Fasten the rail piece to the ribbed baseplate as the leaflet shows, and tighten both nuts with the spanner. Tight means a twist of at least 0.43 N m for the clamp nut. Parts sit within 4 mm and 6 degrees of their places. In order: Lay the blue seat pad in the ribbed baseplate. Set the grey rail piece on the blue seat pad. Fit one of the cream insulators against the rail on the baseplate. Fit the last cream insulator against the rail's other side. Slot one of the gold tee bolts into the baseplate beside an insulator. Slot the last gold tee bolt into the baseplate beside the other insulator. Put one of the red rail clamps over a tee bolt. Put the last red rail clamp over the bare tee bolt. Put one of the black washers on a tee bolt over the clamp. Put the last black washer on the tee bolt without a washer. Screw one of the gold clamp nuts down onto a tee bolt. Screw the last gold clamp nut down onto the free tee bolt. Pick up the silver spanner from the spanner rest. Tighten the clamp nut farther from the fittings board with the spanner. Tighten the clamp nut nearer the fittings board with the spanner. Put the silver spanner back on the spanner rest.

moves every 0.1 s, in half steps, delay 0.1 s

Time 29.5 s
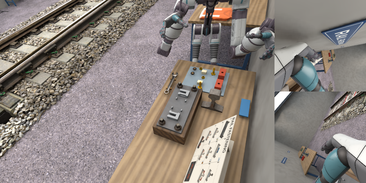C545 R535638507514511402402517488119t521486652i530630654m506630655e523731600 L641657465408486463470463588119t521513652i530370654m506370654e678750576

hold
R500490500e551512481 L500490500
R501468503497500501500e631518456 L499468502497500501500e496474499
R505450504e683502446 L503448503e496454501
R505444504e694476452 L506446502e496444505
R502452501e689458465 L502452501e496444511
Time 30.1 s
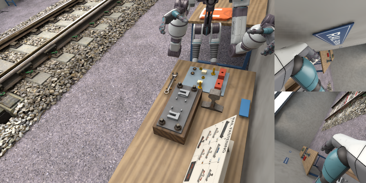C545 R535629508515510402402517487119t521486652i530630654m506630655e546733592 L641649465408484463471464589119t521513652i530370654m506370654e677744576

R499472497e678454487 L498470499e497452522
R496496494e665462493 L497496497503500499500e498470525
R496514494503502499500e625478492 L499514497
R500518494e563494494 L501514498503500499500
L501498498
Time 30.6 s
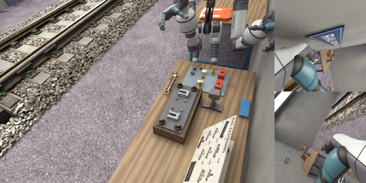C545 R535626508515511402402517487119t521486652i530630654m506630655e588722587 L641646465408485463471463588119t521514652i530370654m506370654e676734581

L498492499
hold
hold
B499498502
B498495503
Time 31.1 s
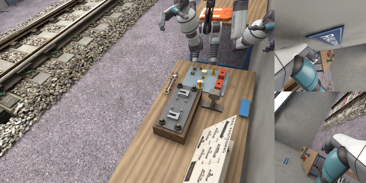C545 R535625507514511402402517488119t521486652i530630654m506630655e591722586 L641645465408486463471463588119t521514652i530370654m506370654e677734580

B498492505
B497489507
B496486509
B495484511
B494481512
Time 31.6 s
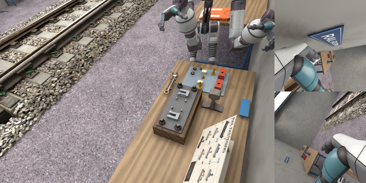C545 R534625508517511402403517485119t521486652i530630654m506630655e588722588 L641645468409486461468463587119t521514652i530370654m506370654e674734583

B493479514
B493477516
B492474517
B492472518
B491470520
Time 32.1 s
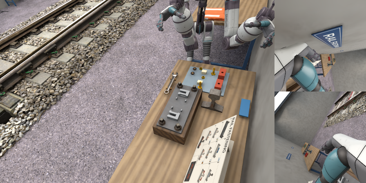C545 R532625508522511403404517480119t521486652i530630654m506630655e581722591 L641645475411486456463463585119t521514652i530370654m506370654e667734592

B490469521
B490467522
B490465523
B489464524
B489463525
